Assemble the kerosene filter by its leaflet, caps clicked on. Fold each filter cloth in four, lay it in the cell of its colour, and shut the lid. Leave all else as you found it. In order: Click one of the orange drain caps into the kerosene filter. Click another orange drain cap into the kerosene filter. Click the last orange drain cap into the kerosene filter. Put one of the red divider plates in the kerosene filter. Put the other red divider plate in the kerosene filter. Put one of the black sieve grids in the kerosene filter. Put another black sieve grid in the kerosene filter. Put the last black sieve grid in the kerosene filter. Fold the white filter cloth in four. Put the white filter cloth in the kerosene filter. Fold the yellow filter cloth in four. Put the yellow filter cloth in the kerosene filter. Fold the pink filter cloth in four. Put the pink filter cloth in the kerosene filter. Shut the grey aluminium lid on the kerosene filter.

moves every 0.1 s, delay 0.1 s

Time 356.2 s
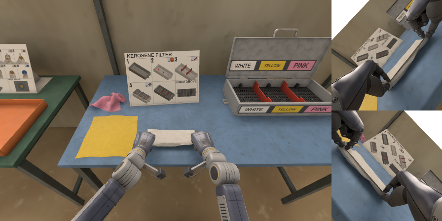C545 R533650341500587550473452584000t515537625i517551625m507545563r489543556l478542551e544636219 L482650342500586550467547418000t509459622i517448625m507455563r490457556l478459551e421635238 E500545

Rt503523491 Lt508483494i503518492
Rt502514494i502489495m500499503r500499502l500500501 Lt507492497i501509495m500500502r500501502l501500501
Rt500498498i499507499m500498507r500498506l501498505 Lt506506501i499494500m500501507r500501504l501502505
Rt500488500i498519501m500500508r501496507l500499505 Lt506515502i498484501m500500507r500502508l501503506
R500500499501500500500t500487500i498518500m500500506r500498507l500499504 Lt506516502i498483501m500501504l500502506
Rt500489501m500501504 Lm500500502r500501505l500500504
Rt500496500i499503499r500501503l501500502 Lt501504500i500496500m500500502l500500502
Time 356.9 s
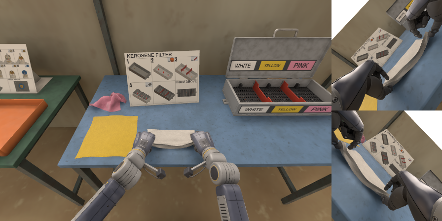C545 R533650341500587550473452583012t515528624i515566626m507544571r490539563l478540556e544636219 L482650342500587550467547418011t515472624i515435625m507456570r490460564l479461557e421635238 E500545

Rm500500502 Lt500501500
Lm499500502
Rl500500501 Lm499500502
R500499499
R500498497l500499501 L501499497m500500502
R500497494 L501498495
R501496490 L500496491
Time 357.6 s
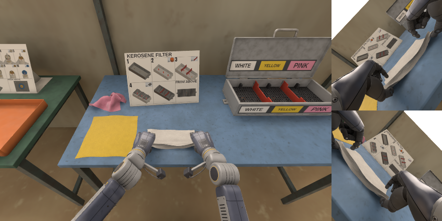C545 R533650341500586550473452583018t515524624i515569625m507544574r490540566l478540559e543636219 L482650341500587550467547418018t515476624i515430625m506456573r490460566l478461559e421635238 E500545

R501493487 L499494488e485494503
R503486487 L498489488e482493506
R505481490 L496484490
R507480494498498500500 L495481491
R507481497496495499500 L494481494498502501500
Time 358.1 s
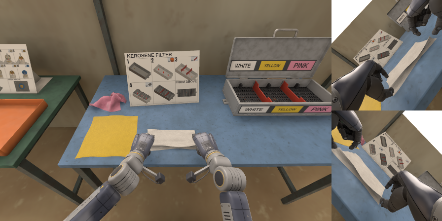C545 R534644335500586550473452583018t515524624i515569625m507544574r490540566l478539559e542634215 L481645336500586550467548419018t515476624i515430625m506456574r490460566l478461559e414632240 E500545

R506484503493491497500 L491484499494505502500
R505487507491488496500 L490487504491507502500
R505489509489486496500 L489488507489509502500
R505489509489485496500 L489488507488510503500e489491529
R505489509489485496500 L489487507488511503500e487487533
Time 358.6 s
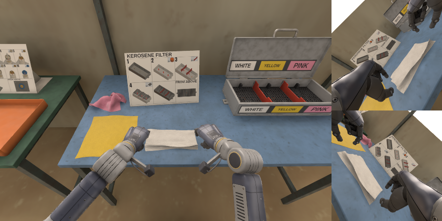C545 R537636337497593537456465583018t515524624i515569625m507544574r490540566l478539559e549639233 L476637337502592539457536417018t515476624i515430625m506456574r490460566l478461559e411630246 E500545

R505489509489486496500 L489487508488510502500
R504489509489486496500 L489487508489510502500
R504489509489486496500 L489488508489510502500
R504489509489486496500 L490489507488510502500
R504490508490486497500e521481540 L491489507489509502500
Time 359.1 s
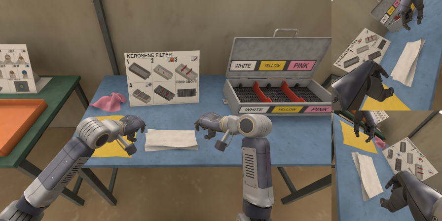C545 R539631342496599516433486573018t515524624i515569625m507544574r490540566l478539559e563635259 L470631340502598518440515422018t515476624i515430625m506456574r490460566l478461559e401619265 E500545

R504491507492489497500 L492490506491508502500
R503493505493492497500 L494492504492506501500
R501495503495494499500 L495494502495504501500
R501497501498496500500 L497496501497503500500
L499498500499501500500
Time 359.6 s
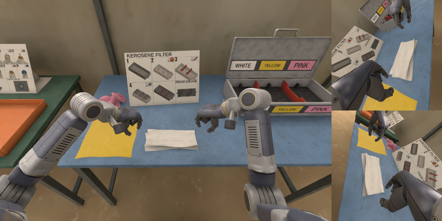C545 R541626344500600501420499560018t515524624i515569625m507544574r490540566l478539559e570626275 L466626343500600502430501429018t515476624i515430625m506456574r490460566l478461559e397608276 E500545

hold
R500500499500500500500
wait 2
Ri500501500 Lt500499500
R500500500500499500500t500502500i500499500 L501501500500501500500t500497500i500503500
R499501501500498500500t501509499i502492499m500500499r500500498l501500499 L502502501500503500500t501491498i501509498m500500498r500500498l501499499
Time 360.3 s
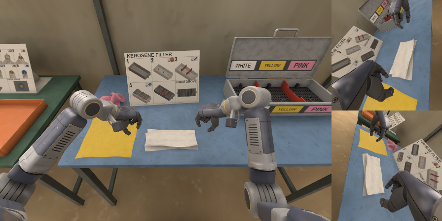C545 R541626345500600500419499558018t515524624i515570625m507544574r490540566l478539559e570626275 L466626343500600500428500430017t515476624i515430625m506456574r490460566l478461559e397608277 E500545

R497503503500496500500t500502500i500499500m499500500r500499500l501500500 L504503504500505500500t500497499i500503499m500501500r499500500l501500500
R496505505500494500500t501509498i501492498m500500499r500500499l500500499 L506504507500508500500t501491498i501509498m500500498r500500499l500499499
R495507508500492500500t499498501i499502501m500500501r500500501l500500501 L508506509500511500500t499500500i499500500m500500501r500500501l500500501
R494508510500490500500t500504499i500496499m500499500r500501500 L509507510500513500500t500494499i500506499m500500498r500499498l500500499
R494509510500489500500t499495501i499503501m500500501r500500501 L510508511500514500500t499506502i499494502m500500501r500500501l500500501
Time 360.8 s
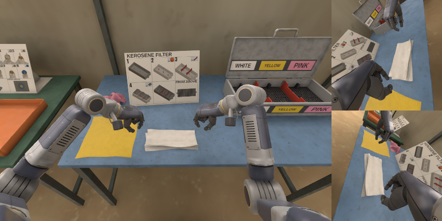C545 R540629348500600500414500550007t516531623i516564624m506544573r490540565l479539559e571624278 L469628346500600500420500440004t516467623i516439624m506457573r490460565l479461558e399607280 E500545

R494509510501489500500 L510508512501515500500m500500501
R494510510501489500500 L510508512501515499500
R493510510500489500500 L510509511500514499500e510492516
R493509510500489500500 L510509511500514500500
R494509510501489500500 L510508512500514500500
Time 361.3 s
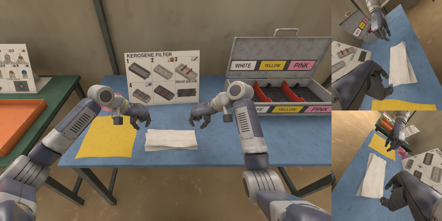C545 R536634354500600500405500531013t515527624i515566625m507544574r490540566l479539559e570620283 L474633353500600500407500464013t515473625i515433626m506457574r490460566l478461559e404604288 E500545

R494509509501488500500 L511508512500515500500
R494509509500489500500 L510508512501515500500
R494510510500490500500 L510509512501514500500
R494511508500491500500 L510510511500514500500
R496514504500494500500 L508511509500512500500
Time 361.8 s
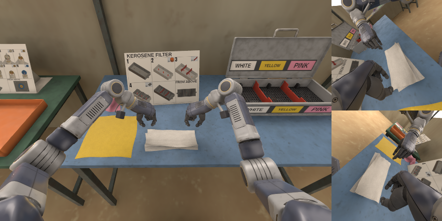C545 R533640360500600500401500510013t515527624i515566625m507544574r490540566l479539559e569614290 L480639360500600500400500490013t515473625i515433626m506457574r490460566l478461559e413600297 E500545

R499517501 L506514506500509500500
R500519499 L503519503
R500518499501500500500 L501522500501501500500
R500515499 L500520499
R499512499 L499516499
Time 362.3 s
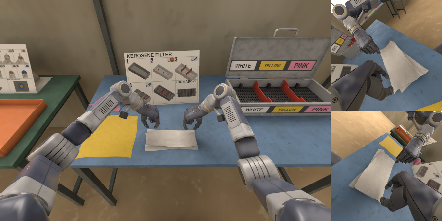C545 R532649361500600500400500504013t515527624i515566625m507544574r490540566l479539559e567615290 L483648363500600500400500504013t515473625i515433626m506457574r490460566l478461559e420600301 E500545

R499508499 L500510499
R500504499 L500506498e501499502
hold
R501502499 L499502499
Ri500501501
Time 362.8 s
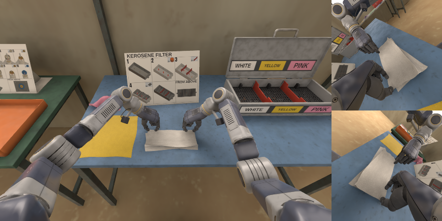C545 R531653362500600500400500504013t515527624i515566625m507544574r490540566l479539559e567616290 L483653364500600500400500504013t515473625i515434626m506457574r490460566l478461559e421601300 E500545

hold
R500502499t500505500i500498500 L500502499t500494500i500504500
R499502499i500495500 L501502499i500505500
R498502499t500505500 L502502499t500494500i500506500
R498502499t500504500i500495500 L502502499t500494500i500506500
R498503499t500504500i500494500 L502502499t500495500i501506500
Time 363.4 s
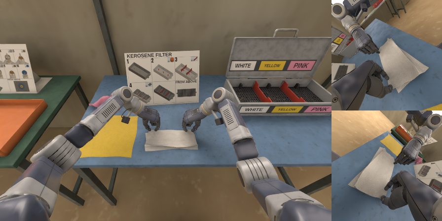C545 R531653362499600500400499504007t515531624i515562626m507544574r490540566l479539559e567616290 L484653364501600500400501504005t515467625i515438626m506457574r490460566l478461559e421601301 E500545

R497503499t500504500 L502502499t500494500i501507500
R497503499t500505500i501494500 L503502499t500494499i501507499
R497503499t500505500i501494500 L503503499t500493499i501508499
Rt501502499i501493499 L503503499t500492499i501508498
R498503498i501492499 Lt500493498i501506498
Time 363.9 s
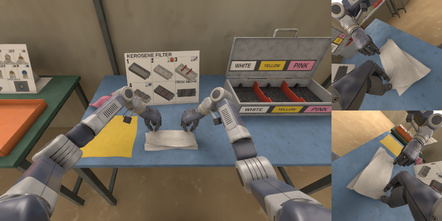C545 R529653362500600501400500504004t514531626i516557627m507544574r490540566l479539559e566616290 L485653364500600501400500504000t515463625i516445626m506457574r490460566l478461559e422601301 E500545

Rt501510498i501493498 Lt501484495i502515495m500500498r500500498l501500498
Rt501519495i502486495m500500498r500500498l500500498 L499502499t502478491i504522491m500500497r500500497
Rt503527492i504479491m500500497r500500497 Lt502476490i504524489m500500497r500500497l501500497
R500502499t503523491i504481491m500500497r500500497l501500497 Lm500500497r500500497
Rm500500497r500500497 Li504524489m500500497r500500497l501500498
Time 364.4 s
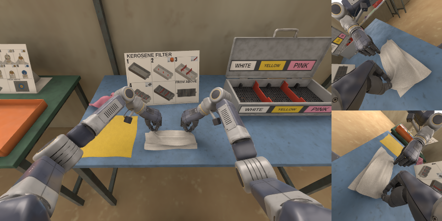C545 R529653362500600500400500505000t515537624i517550625m507544572r490540564l479539558e566616290 L486653364500600501400500504000t516461625i517446626m506457571r490460563l479461557e422601301 E500545

Rm500500497r500500497l501501498 Lm500500497r500500497l500500498
Rt502523491m500500497r500500497l501500498 Lm500500497r500500497l500500498
Rm500500497r500500497l500500498 Lm500500497l500500498
R500500499m500500497r500500497l500500498 L499501499m500500497r500499497l500499498
R500498499m500500497l500500498 L499498499m500500497l500499498
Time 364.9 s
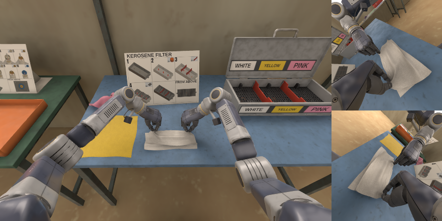C545 R529653362500600500400500505000t515537624i517551625m507544567r491540560l479540554e566616290 L486653364500600500400500504000t516461625i517446626m506456566r490460559l479460554e422601301 E500545

R500494499m500500497r500501498l500501498 L499494498m500499498
R500490499 L499490498m500499498r499499499l500499499
R500485498m500501498r499501499l500501499 L500485498m500499499l500499499
R500482498501500500500r499501499l500501499 L500482498501500500500r500499499
R501481498502500500500 L500481497r500498499
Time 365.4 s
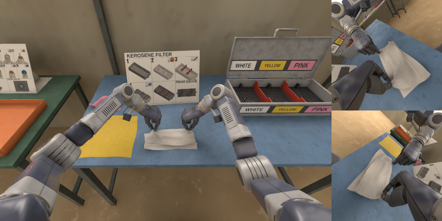C545 R529648361500600500400500505000t515537624i517551625m507544563r490541557l479541552e566615290 L486648363500600501400500504000t516461625i517446626m506455563r490459557l478459551e421600301 E500545

R501481498502500500500r500501499l500501499 L500481496502500500500
R500481498502500500500r500501499 L500481496503500500500
R500481498502500500500r500502499 L500481496503500500500e493493501
R500481497503500500500 L500481496502500500500
R500482497503500500500 L500482496502500500500
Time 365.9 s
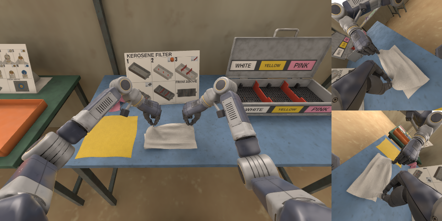C545 R529638361500600504400500505000t515537624i517551625m507545563r490543556l478542551e567614291 L485638362500600505400500504000t516461625i517446626m506455563r490457556l478459551e418598301 E500545

R500485498502500500500 L500485496503500500500
R500488499502500500500 L500488496
R500492498 L500492497501500500500
R500495498501500500500 L500495498
hold
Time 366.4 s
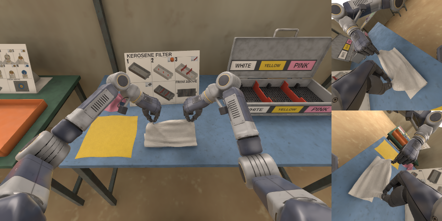C545 R529631360500600508400500505000t515537624i517551625m507545563r490543556l478542551e568613291 L485631361500600508400500504000t516461625i517446626m506455563r490457556l478459551e415596300 E500545

hold
hold
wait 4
R500499497 L500498497501500500500
R500498495501500500500 L499497495
R501496492502499500500 L498497493502500500500
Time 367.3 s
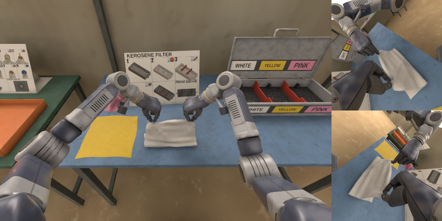C545 R529631360500600509400500505000t515537624i517551625m507545563r490543556l478542551e568613291 L485631360500600509400500504000t516461625i517446626m506455563r490457556l478459551e415596300 E500545

R502495489502499500500 L498495490503499500500
R502493486503499500500 L497493486503499500500
R502492483504499500500 L497492483503499500500
R503492482504499500500 L496492482504499500500
R504492482504499500500 L496492482504499500500e487503489
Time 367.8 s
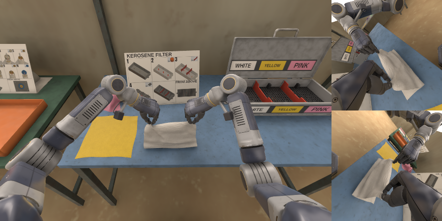C545 R530628353500599515400500503000t515537624i517551625m507545563r490543556l478542551e569617287 L484628354500599514400500503000t516461625i517446626m506455563r490457556l478459551e410598296 E500545

R503492482504499500500 L496492482504499500500
R503493482503499500500e505506490 L496493482504499500500
R503495481503499500500 L497495481503499500500
R502498481i504480490 L498498481502500500500
R501501480502500500500 L500501480502500500500
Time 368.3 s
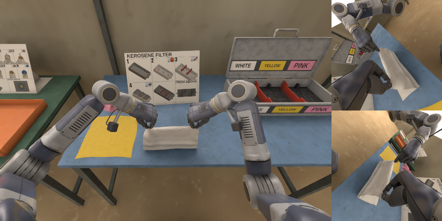C545 R531625344500598522400499501000t515538624i517551625m507545563r490543556l478542551e571622281 L482624345500598522400500501000t516460625i517447626m506455563r490457556l478459551e403601290 E500545

R501502480502500500500 L500502480502500501500
R501502480502500499500 L500501480502500501500
R501502481502500499500 L500502480
R501503481 L500503481501500500500e494506488
R501505482501500500500 L500505482
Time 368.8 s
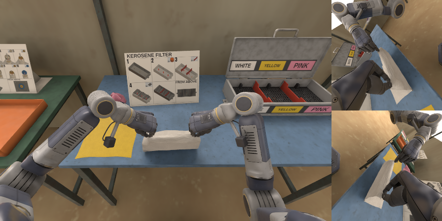C545 R531626334500597526400500501000t515539624i517552625m507545563r490543556l478542551e569628272 L482626334500597525400500501000t516460625i517447626m506455563r490457556l478459551e401606283 E500545

R501507483 L500507483
R501508484 L499508484500500500500
R500507486 L500507486
R500505489 L500506489
R501504492 L500504492
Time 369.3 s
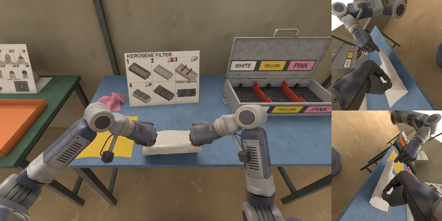C545 R531630326500596526400500501000t515539624i517552625m507545563r490543556l478542551e567632264 L482630326500597526400500501000t516460625i517447626m506455563r490457556l478459551e399610276 E500545

R501503495 L500502495
hold
L499500499
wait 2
R500499501 L500499500
R500499503 L499499503
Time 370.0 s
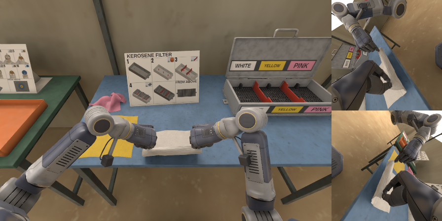C545 R531631324500597526400500501000t515539624i517552625m507545563r490543556l478542551e566633261 L482631325500597526400500501000t516460625i517447626m506455563r490457556l478459551e399612275 E500545

R499500507499499499500 L498499507500499501500
R499500511 L498499511499498502500
R498499516499499499500 L498500515498497502500
R498499519498498498500 L498500518498497502500
R498499521498498498500 L497499519498497502500
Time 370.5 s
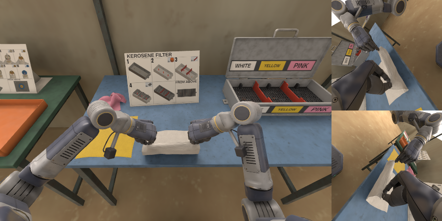C545 R530631331501597524400502499000t515539624i517552625m507545563r490543556l478542551e567631266 L481631331497597523400498498000t516460625i517447626m506455563r490457556l478459551e400610278 E500545

R497500522499498498500 L497499519498497502500
R497500522499498498500 L497502519498497502500e503490514
R497501521499498498500 L498505518498497503500
R498505519498499497500 L498508517498498503500
R498509518498500497500 L498510517498499503500
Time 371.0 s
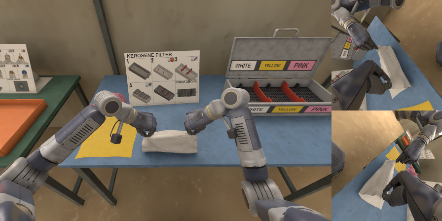C545 R529631342504598521400505495000t515539624i517552625m507545563r490543556l478542551e569625277 L480632341492598519401493493000t516460625i517447626m506455563r490457556l478459551e402605285 E500545

R499511518498501496500 L499511516497500503500
R499512517498501496500 L499511516497500503500
R499513517498500496500 L498512516497499503500
R498514517498500496500 L498512515497499504500
R499514516497501495500 L499513514497499504500
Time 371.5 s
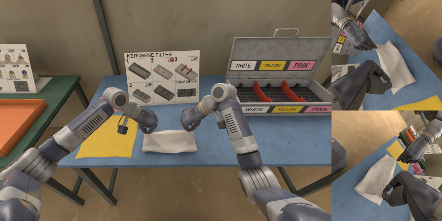C545 R528638352511598515401512495000t515539624i517552625m507545563r490543556l478542551e568620284 L479639350486598513401487492000t516460625i517447626m506455563r490457556l478459551e407603291 E500545

R499516515496501494500 L499515513496500504500
R499516514496501495500 L499516512495500504500
R499516512496500495500 L498515511494500504500
R500515508495500496500 L498514507494500503500
R501513505495500498500 L499511504495500501500
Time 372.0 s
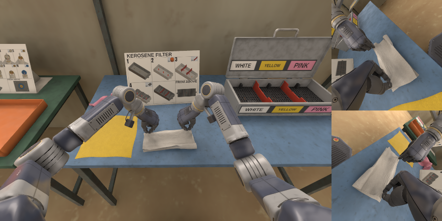C545 R527647359520598507402520494000t515539624i517552625m507545563r490543556l478542551e565615291 L479647356479598503402480493000t516460625i517447626m506455563r490457556l478459551e414600297 E500545

R501509503496500499500 L499508502497499500500
R501505501 L498505501498500500500
hold
R502500499500501500500
R502500499
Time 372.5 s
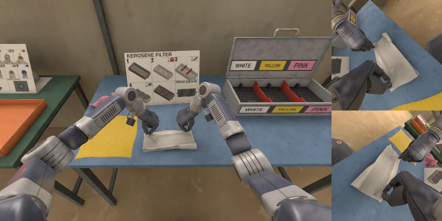C545 R527650360520598502402520493000t515539624i517552625m507545563r490543556l478542551e564612293 L479650357479598499402479494000t516460625i517447626m506455563r490457556l478459551e417600299 E500545

hold
R501500500
R501500501 L499500501
R501500501
R502500501 L499500502
R502500502
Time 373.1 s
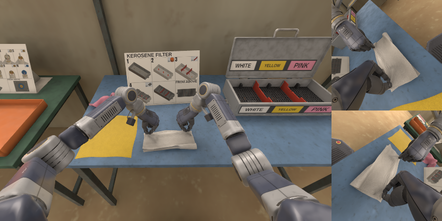C545 R527651360520598501402520494000t515539624i517552625m507545563r490543556l478542551e563612294 L479651357479598499402479494000t516460625i517447626m506455563r490457556l478459551e417600299 E500545

hold
L498499500
hold
hold
R501500499i504479491
Rt502513495i502488495m500500502r500499502l500499501 Lt501486494i502514494m500500502r500501502l500501501
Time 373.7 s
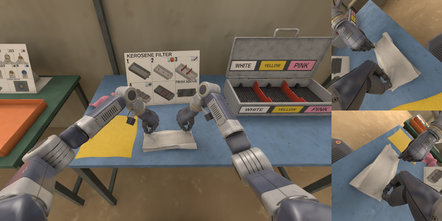C545 R527651361520598501402520494000t515539624i517552625m507545563r490543556l478542551e563611294 L479651358479598499402479494000t516460625i517447626m506455563r490457556l478459551e417600299 E500545

Rt501497499i500504499m500500504r500499504l501497503 Lt500502498i500497498m500500506r500501504l500501503
Rt502482502i499515500m500499510r500497507l501497508 Lt499514500i498484500m500503509r500503507l501502507
Rt501482502i498517500r500498508 L501499499t499516500i498483500m500501504r500502507
Rr500499505l500500505 Lm500500502r500501505e500496502
Rt500495500m500500502 Lt500505500i500496500m500500502l500500502
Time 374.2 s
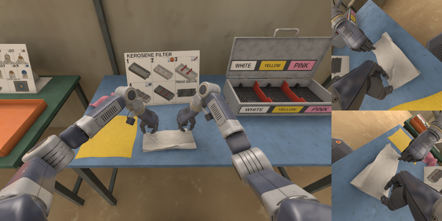C545 R527651361520598501402521494013t515527624i515566625m507544573r490540564l479539558e563611294 L479651358479598499402479494013t515473624i515432626m506457570r490460564l479461558e417600299 E500545

Ri500502500r500500501 Lm500501503r500500502
Rr500500501 Lm500500502l500500501
Lm500499502
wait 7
R500497499 L500497499
R500495499 L500494499
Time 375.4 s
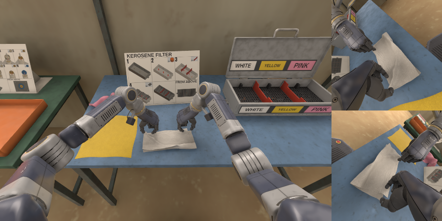C545 R527651361520598501402521494017t515525624i515569625m507544574r490540566l478539559e563611294 L479651358479598499402479494017t515476624i515430626m506456574r490460566l478461559e417599300 E500545

R500491499 L500489499
R500487498 L499485499500499500500
R500484497500500501500 L496481497501497498500
R500482495500500502500 L492479494501495496500
R500482489500500505500 L487480491501492494500
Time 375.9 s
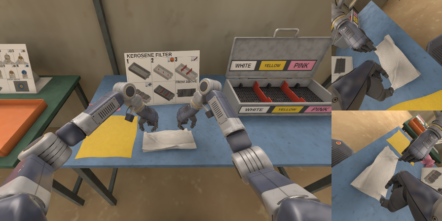C545 R527646361520598501402520494017t515525624i515569625m507544574r490540566l478539559e564610295 L478644358480598499402480493017t515476624i515430626m506456574r490460566l478461559e415597300 E500545

R500484484499500508500 L483482488501490493500
R500487482499500509500 L482483488502489492500
R500488483499500508500 L483484488502490492500e480508479
R500490485499500507500 L485486490501491494500
R500492488499500506500 L488489492501493495500
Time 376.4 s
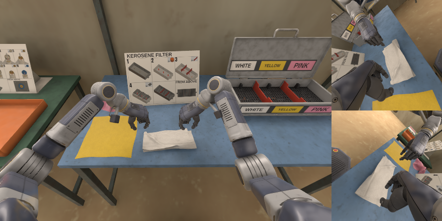C545 R526638353507600501400507494017t515525624i515569625m507544574r490540566l478539559e566615291 L470635353494600500403494475017t515476624i515430626m506456574r490460566l478461559e404602289 E500545

R501494492499500504500 L492492495501495496500
R501496495500500502500 L495495496500497498500
R500498497500500501500
hold
hold
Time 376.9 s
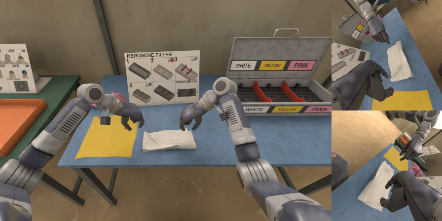C545 R526635350500600500400500494017t515525624i515569625m507544574r490540566l478539559e567617288 L466631350500600500406500467017t515476624i515430626m506456574r490460566l478461559e400604284 E500545

R498500499t500496500i500503500
R496501499
R493503499i500503500
R490504499
R487505499
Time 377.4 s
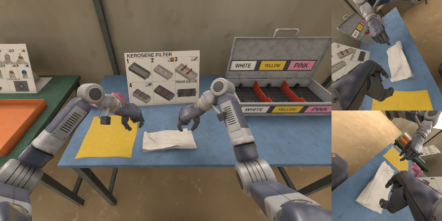C545 R524636350500600500400500494022t515521624i515572625m507544574r490540566l478539559e566617288 L466631350500600500406500467017t515476624i515430626m506456574r490460566l478461559e400604284 E500545

R484506499
R483507499e496499501
R483507500
R482507500
R482507499
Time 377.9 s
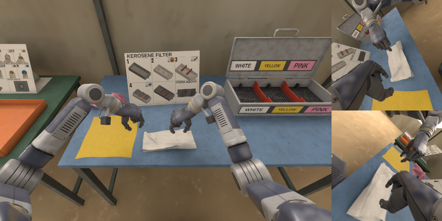C545 R515640350500600500400500494022t515521624i515573625m507544574r490540566l478539559e563617289 L466631350500600500406500467017t515476624i515430626m506456574r490460566l478461559e400604284 E500545

R482507499
R482508499
R484509499
R488510499
R493513499
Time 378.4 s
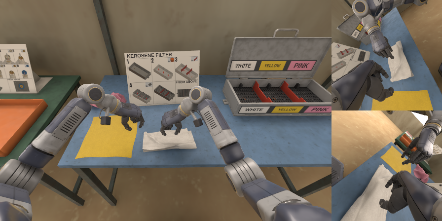C545 R505645351501600500400501494022t515521624i515573625m507544574r490540566l478539559e559618289 L466631350500600500406500467017t515476624i515430626m506456574r490460566l478461559e400604284 E500545

R498516499
R500515499
R501512499
R501508499
R501505499
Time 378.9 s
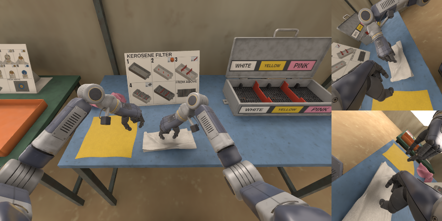C545 R504653351500600500400500494022t515521624i515573625m507544574r490540566l478539559e558620287 L466631350500600500406500467017t515476624i515430626m506456574r490460566l478461559e400604284 E500545

hold
hold
hold
Rt500505500i500496500
hold
Ri500496500
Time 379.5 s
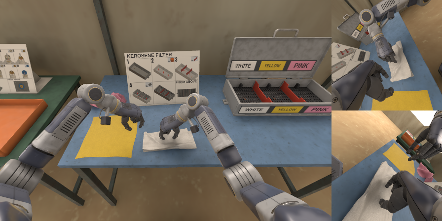C545 R504653351500600500400500494020t515523624i515572625m507544574r490540566l478539559e558620287 L466631350500600500406500467017t515476624i515430626m506456574r490460566l478461559e400604284 E500545

Rt500504500i500496500
Rt500504500i500496500
Ri500495500
Rt500504500i500495500
Rt500504500i500495500
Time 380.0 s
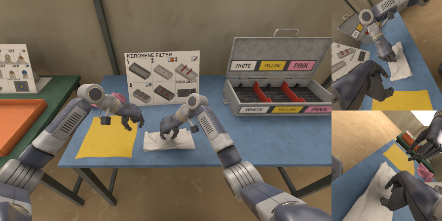C545 R504653351500600500400500494013t515527624i515567625m507544574r490540566l478539559e558620287 L466631350500600500406500467017t515476624i515430626m506456574r490460566l478461559e400604284 E500545

Rt500504500i500495500
Rt500504500i501494500
Rt500504500i501494500
Rt500504500i501494500
Rt500505500i501494500
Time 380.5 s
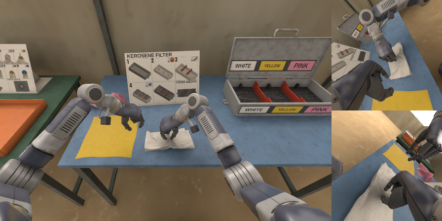C545 R504653351500600500400500494004t515533624i516560626m507544574r490540566l478539559e558620287 L466631350500600500406500467017t515476624i515430626m506456574r490460566l478461559e400604284 E500545

Rt500505500i501493500
R501502499500500500500t500505500i501493499
R501502499t500505500i501491498
Rt500506500i501492498
Rt500503499i500496499
